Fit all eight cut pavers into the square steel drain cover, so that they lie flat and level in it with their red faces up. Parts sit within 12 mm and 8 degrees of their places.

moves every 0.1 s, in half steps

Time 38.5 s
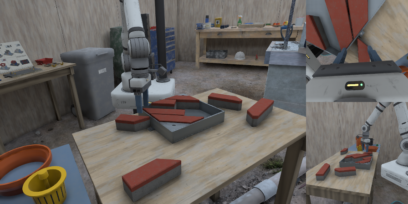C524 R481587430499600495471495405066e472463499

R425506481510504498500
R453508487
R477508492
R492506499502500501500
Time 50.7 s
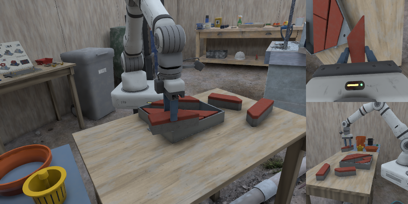C524 R510576395498600506522506403050e486479472

R550494608504526500500
R548494607506526500500
R548494607506526500500
R550494608504526500500
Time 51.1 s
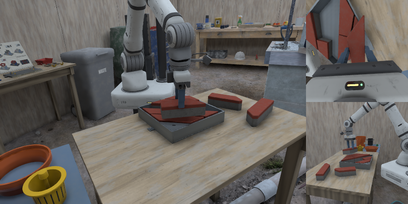C524 R520576417500600509503509400050e488471486

R550494608504526500500
R551494606506526500500
R548494603506526500500
R542498590504522500500
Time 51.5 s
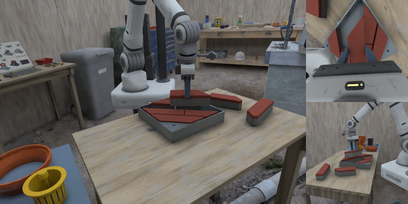C524 R530576440502599512484512402050e488465498

R535500571504518500500
R523502544503510499500
R512502523503506499500
R503502508
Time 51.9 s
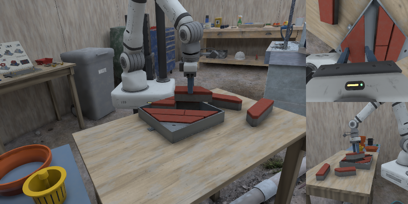C524 R536577451504599514475514404050e488464503

hold
hold
hold
hold
R501500498498500499500
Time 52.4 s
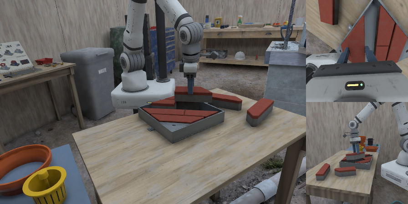C524 R536578451504599514475515404050e489464503

R501508498
R500524500
R500538500
R501546503
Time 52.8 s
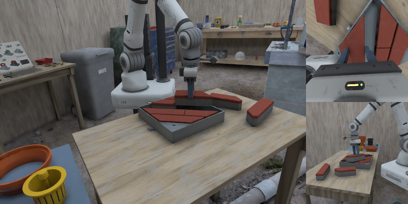C524 R536582451504599513475514404050e491465500

R500546506
R500536506
R498524504
R499510502
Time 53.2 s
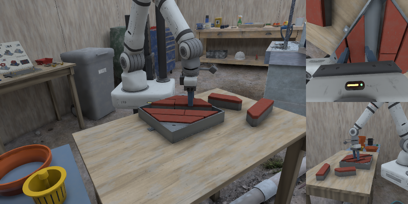C524 R536592452504599513475514404050e494468496

R499506502500500500511
hold
hold
hold
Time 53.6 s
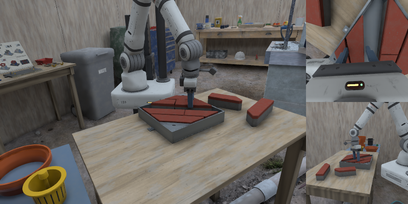C524 R536593452504599513475514404055e494468496

hold
hold
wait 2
R500486500500500500505
R502474501
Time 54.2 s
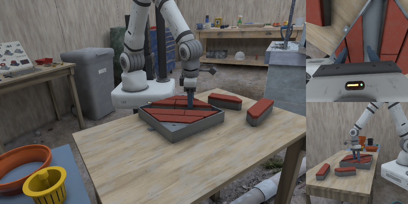C524 R536593452504599513475514404061e494468496

R513468505498502499500
R530474511497506501500
R558484518495514502500
R581494524492518503500
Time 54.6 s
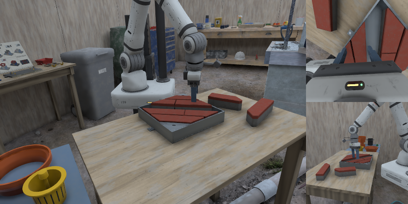C524 R542587454504599511470512405066e495467500

R594500529492522503500
R600500531492522503500
R600500531491522505500
R595502532491522505500
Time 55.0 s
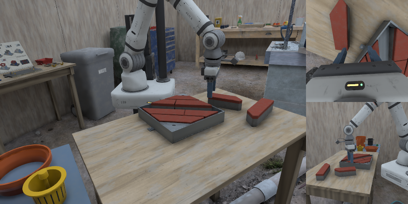C524 R563587460502600504455505411066e505469502

R584504527494520504500
R567506522495516502500
R544508514497510501500
R523508508498506499500
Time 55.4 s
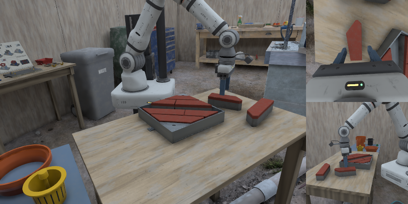C524 R577588465500600500445500416066e514473503

R508506501
hold
hold
hold
hold
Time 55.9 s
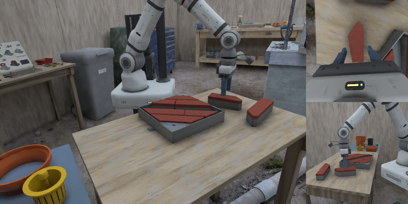C524 R578589465500600500444500417066e515474503

R497506501
R497514503
R496524505
R498528506
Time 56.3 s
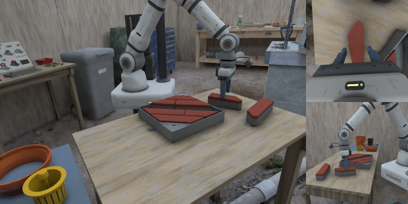C524 R578593466500600500444500417066e516475503

R498522504
R499510502500502500472
R500504500
hold
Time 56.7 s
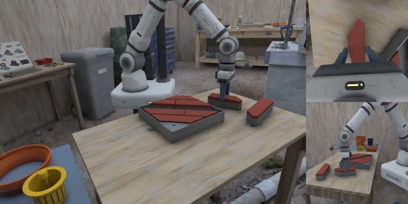C524 R578595466500600500443500418059e517476502

hold
R500500500
hold
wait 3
R500488500
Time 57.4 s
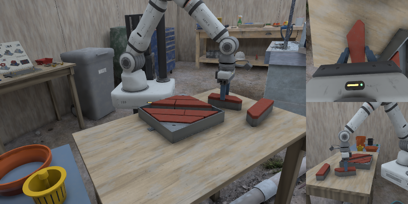C524 R578595466500600500443500418050e517476502

R500474500
R500442500
R498418499500498500500
R494412493
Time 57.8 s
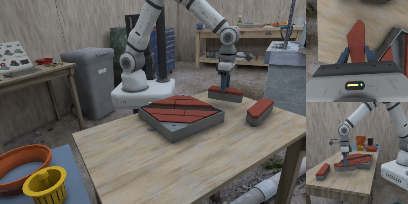C524 R577583466500600500444500417050e513472505

R484430487500496500500
R463458469500490500500
R439482450500482500500
R423494435500478500500
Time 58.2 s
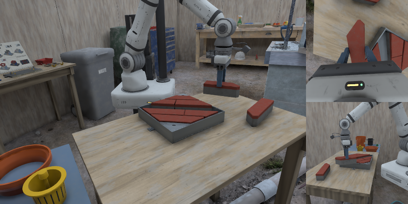C524 R568577458500600500452500412050e505469505

R417494430500476500500
R414494431500476500500
R416496432500476500500
R425500440500478500500
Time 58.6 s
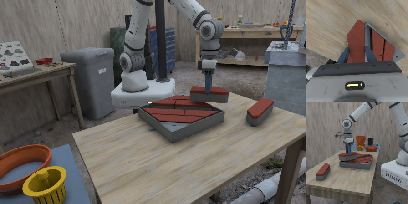C524 R551577444500600500468500405050e498467501

R440502451500482500500
R461502468499490502500
R480504485499494502500
R495502496
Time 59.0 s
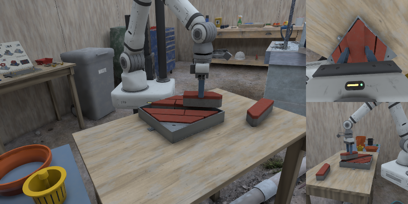C524 R544578438499600500475500403050e495467498

R498498499
hold
hold
hold
R497500501503500497500
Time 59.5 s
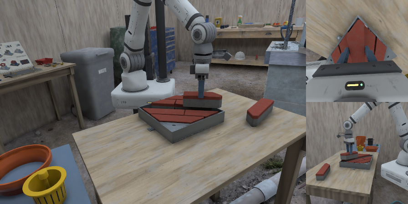C524 R543579438499600500475500403050e495468497

R497506503506500496500
R495520502505500498500
R498530504
R502538501
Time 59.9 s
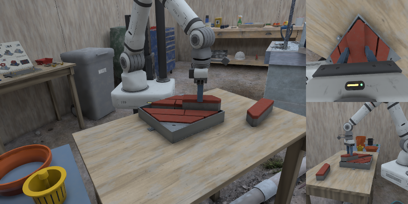C524 R543583438501600504475504403050e496469495

R504538500
R504532500
R504520502
R502508501
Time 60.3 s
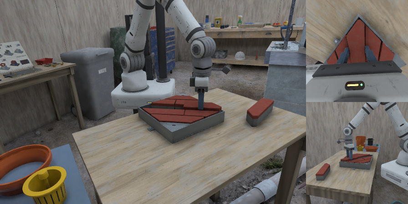C524 R544591438501600503475503403050e499472491

R500504500500498500511
hold
hold
hold
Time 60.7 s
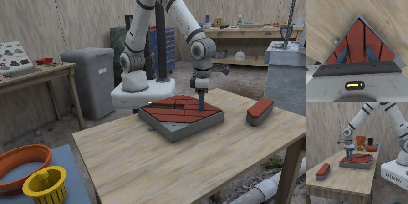C524 R544592438501600503476503403060e500472491

hold
hold
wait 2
R500486500500500500505
R502474501
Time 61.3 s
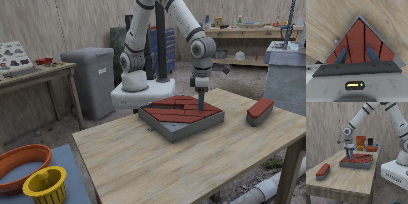C524 R544590438501600503476503403065e499472491

R515468500500494500500
R533474499500484500500
R563486494500468500500
R589496494500456500500
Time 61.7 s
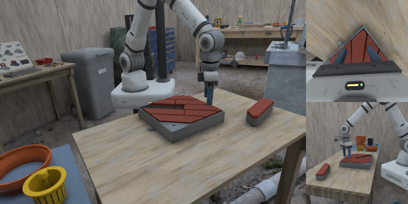C524 R553585437500600503492503400066e501472492

R607500493498448499500
R611500495498446499500
R611500495498444499500
R612500493498444499500
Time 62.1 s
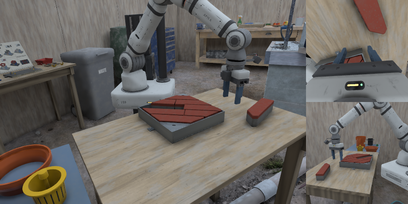C524 R574585436499600502527502404066e515480489

R612500493499446497500
R607502493499448497500
R594508494499454497500
R576512495499462497500
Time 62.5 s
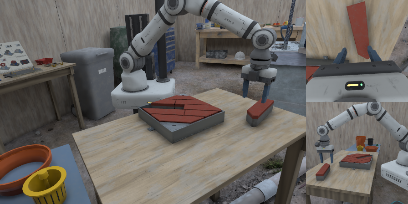C524 R596586435499600501561501420066e528492486

R549514497499476497500
R525516498499488497500
R509512499
hold
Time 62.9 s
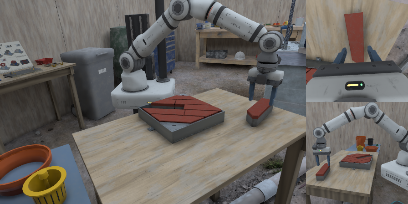C524 R603589434500600500570500428066e532497485

R500500500500500500500
hold
hold
R501506503
R503514508
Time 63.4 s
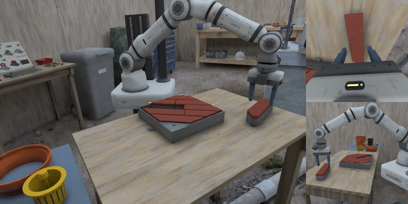C524 R603590435500600500570500428066e533497485

R505522509
R505526509
R503520503
R502512501498500499472
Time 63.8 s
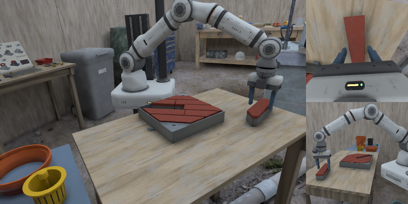C524 R604595436499600500570501428066e534499485

hold
R499502502
hold
hold
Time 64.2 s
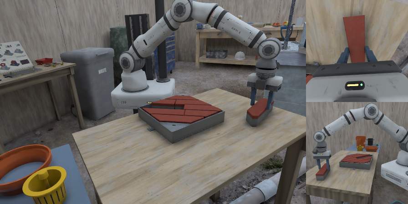C524 R604595436500600499570500428050e534499485

hold
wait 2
R498486499
R498470499
R501438498
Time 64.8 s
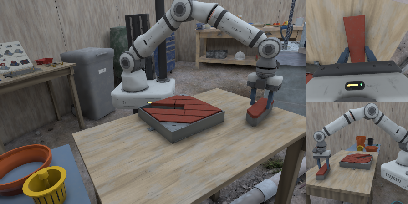C524 R604594436499600500570500428050e534498485

R500412500
R491406501501504498500
R477422503501508498500
R446452505500516500500
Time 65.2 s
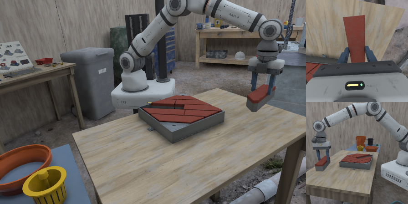C524 R602578436500600500568500426050e529492487

R415478510499524502500
R390490514500530500500
R381492515500534500500
R377492518499534502500
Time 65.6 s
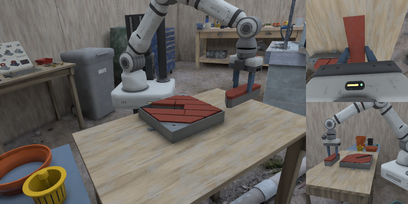C524 R581576438501600500551500414050e515479492

R378494516501534503500
R378492516502536501500
R379492514500536500500
R378492516499534502500
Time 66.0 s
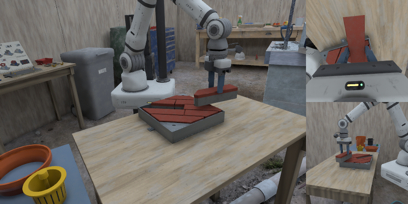C524 R555576441500600500527500404050e499469498

R378494516501534503500
R378494516502536501500
R379494514500536500500
R379492514499534502500
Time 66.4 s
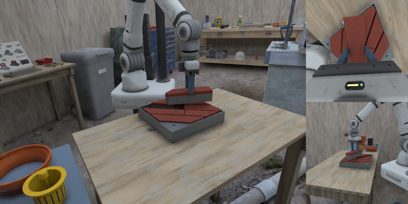C524 R530576445500600501501501400050e486463506

R383494514499534502500
R398496511501530503500
R417500511502524501500
R448502506500516500500
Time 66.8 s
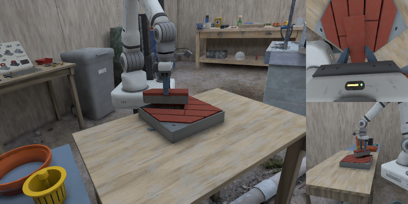C524 R508577447500600501479501402050e477460512

R473502502
R492498499499502502500
R498498499
hold
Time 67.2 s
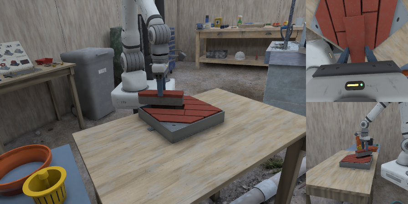C524 R504578447499600500476500403050e476460513

hold
hold
R504498502
R507504503498502499500
R506520502
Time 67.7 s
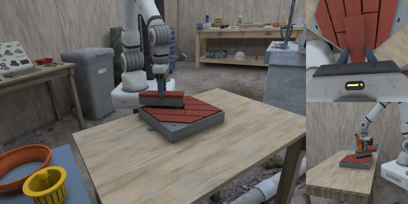C524 R505579447500600500476500403050e476460512

R501532503
R499540502
R500540500
R499532502
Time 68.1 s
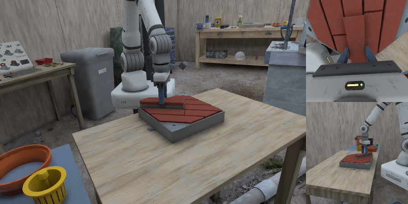C524 R505588448500600500475500403050e479462506

R499522502
R500508500
R500506500500500500511
hold
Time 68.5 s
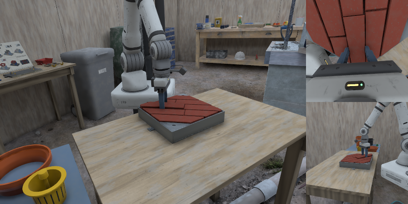C524 R505593448500600500475500403050e481463503

R499496502
hold
hold
hold
R500490500500500500514
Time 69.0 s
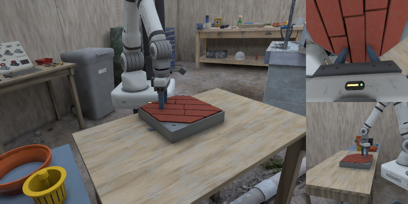C524 R505592448500600500475500403061e480463503

R500478500500500500528
R500452500
R500428500502500501525
R502410496
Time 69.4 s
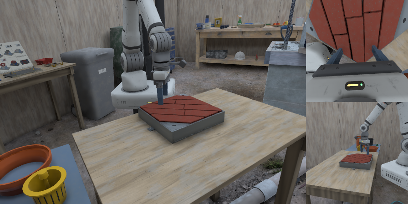C524 R505583448500600500475500403096e477460510

R500406494500500500514
R501406492
R501406492
R501408492
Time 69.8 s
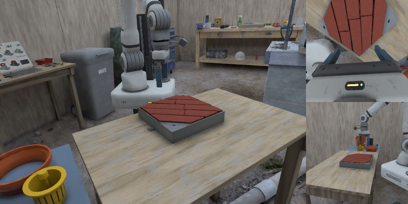C524 R506565446500600500475500403110e472458520

R499412491502500501500
R499424491
R500442494
R502464496
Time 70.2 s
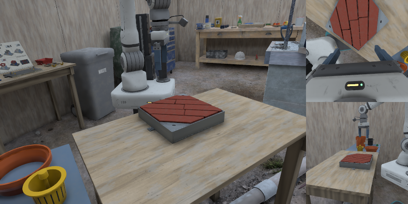C524 R506547445500600500475500403110e470458525

R501482498
hold
hold
hold
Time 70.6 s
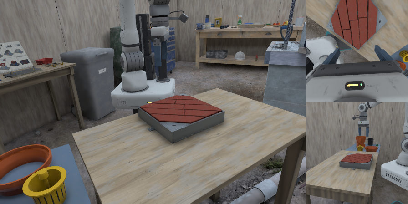C524 R506544444499600500475500403110e470458525

hold
hold
hold
hold
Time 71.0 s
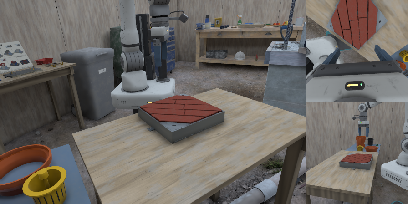C524 R506544444499600500475500403110e470458525

hold
hold
hold
hold
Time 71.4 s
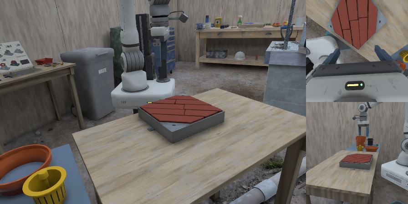C524 R506544444499600500475500403110e470458525

done
